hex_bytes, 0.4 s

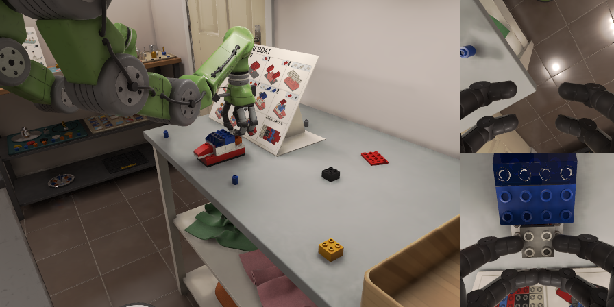R 1 408 971, -4 100 -1, -50 -1 86, 25, tips 18 -19 131, 18 21 131, -18 6 130, -18 -5 130. L -349 393 1160, 0 100 0, -100 0 4, 37, tips 18 26 130, 18 -26 131, -18 -26 130, -18 26 131. Base. Camera 469, -3 44 90, 100 7 0

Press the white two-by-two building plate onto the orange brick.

819800849800800800EBC800800800800800800800800800800800800800800800800800800B60800800800800800800800800800800800800800800800
